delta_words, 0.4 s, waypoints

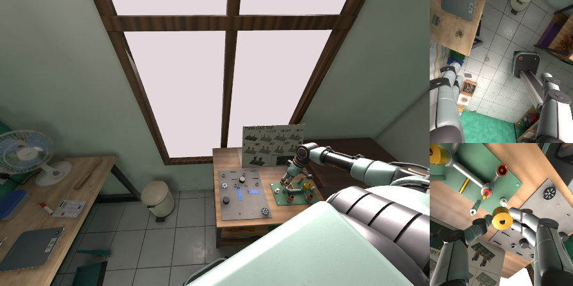R 395 715 403, -8 100 -5, -70 -9 -71, 25, tips 0 -21 145, 12 20 146, -12 22 146. L -553 340 26, 0 100 2, 90 -1 43, 126, tips 0 75 145, 12 -74 147, -12 -74 147. Base. Head -26 46. Camera 862, 0 72 70, 100 0 0

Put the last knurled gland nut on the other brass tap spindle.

R right 42 down 1 near 1 ccw 24 close 15t500512496i500492498m500490497 L right 0 tipaway 0 B500500500
